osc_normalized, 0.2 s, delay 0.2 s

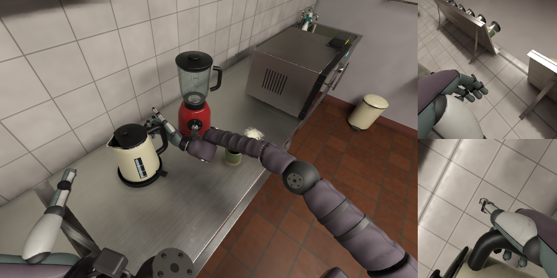R 876 118 181, 24 95 19, 97 -25 5, 0, tips 71 109 89, 22 65 110, 5 64 115, -11 59 109, -29 53 92. L 568 362 470, 99 -5 9, -2 -97 -25, 114, tips 15 24 137, 21 -109 141, 4 -109 141, -13 -110 136, -28 -111 118. Camera 315 218 733, 55 -40 -74, -54 -84 5

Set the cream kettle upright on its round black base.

[-0.007, -0.039, -0.027, -0.078, 0.053, 0.002, 1.00, 0.000, 0.000, 0.000, 0.000, 0.048, 0.023, 0.000, 0.056, 0.029, -0.004, 0.053, 0.029, -0.003, 0.035, 0.023, 0.000, 0.002, -0.001, 0.000, 0.000, 0.000, -1.00, 0.000, 0.000, 0.000, 0.000, 0.000, 0.000, 0.000, 0.000, 0.000, 0.000, 0.000, 0.000, 0.000, 0.000, 0.000]
